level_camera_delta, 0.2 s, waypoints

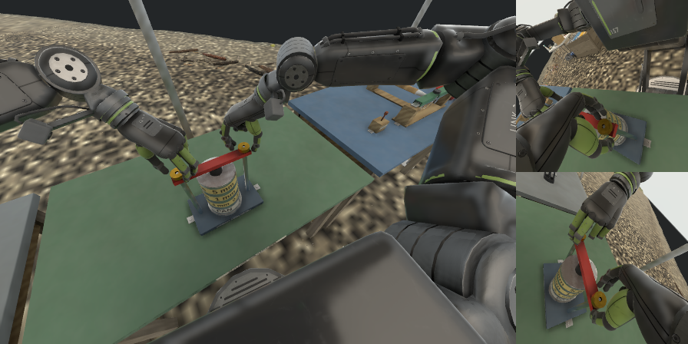R -40 317 334, 0 100 -1, -97 0 23, 43, tips 14 18 124, 24 76 125, 6 76 125, -10 41 63, -22 39 56. L -191 316 245, -1 100 0, -97 -1 23, 43, tips 15 -18 124, 24 -76 126, 6 -76 126, -10 -41 62, -22 -40 57. Base. Head -22 52. Camera 1291, 0 79 61, 100 0 0

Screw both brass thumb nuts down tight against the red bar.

R501500501500456500501t500499500i500500500m500500500r500500502l501500501 L500500500500456500499t500500500i500500500m500500500r500500502l500500502 B500500500 E501500
